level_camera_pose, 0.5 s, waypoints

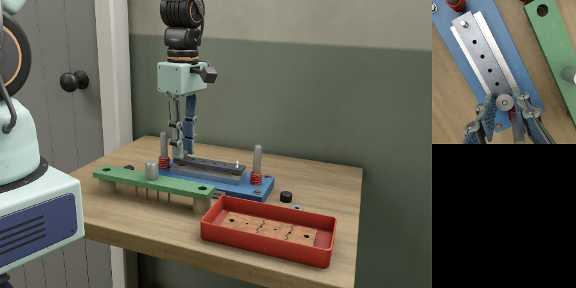R -63 273 799, 1 100 0, -54 1 -84, 27. Base. Camera 355, 1 31 95, 100 -3 0
R484568450501600500446501416027 B500500500

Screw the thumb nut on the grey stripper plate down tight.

R484568450501600500417501445000
